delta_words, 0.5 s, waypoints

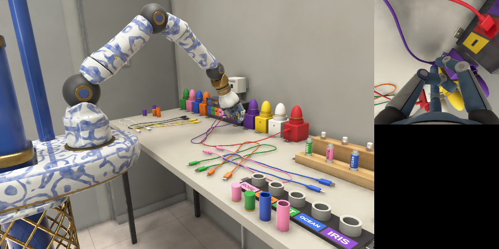R 204 307 1160, 38 90 20, 79 -43 43, 16, tips 0 28 102, 10 0 144, -10 0 144. Base. Camera 360, -2 26 97, 100 7 0

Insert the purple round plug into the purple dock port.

R right 14 up 2 away 9 ccw 1 open 1t500500500i480497489m520496489 B500500500
